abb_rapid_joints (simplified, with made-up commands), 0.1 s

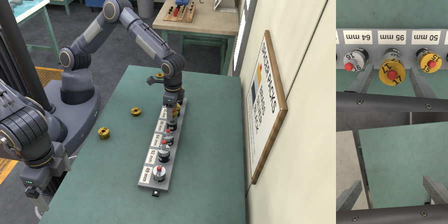R joints 17 -4 -12 103 -19 72 -24, 311 -432 1062, 0 0 -100, 0 100 0, 110. L joints -21 50 3 70 -22 69 28, 548 27 964, 0 0 -100, 9 100 0, 64. Torso joints 511. Base. Camera 670 -739 1666, -13 73 -67, 98 19 1
T_ROB_R: MoveAbsJ [16.5,-4.0,-11.7,102.7,-19.3,72.4,-23.7], v10, fine, tool0;
T_ROB_R: g_MoveTo 110.0;
T_ROB_L: MoveAbsJ [-21.5,50.1,2.8,70.4,-22.0,69.4,28.1], v10, fine, tool0;
T_ROB_L: g_MoveTo 64.1;
Set_torso [510.9];
Set_base [0.0,0.0,0.0];

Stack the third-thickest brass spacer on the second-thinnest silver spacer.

T_ROB_L: MoveAbsJ [-22.1,47.8,3.0,70.3,-21.7,71.7,28.0], v150, fine, tool0;
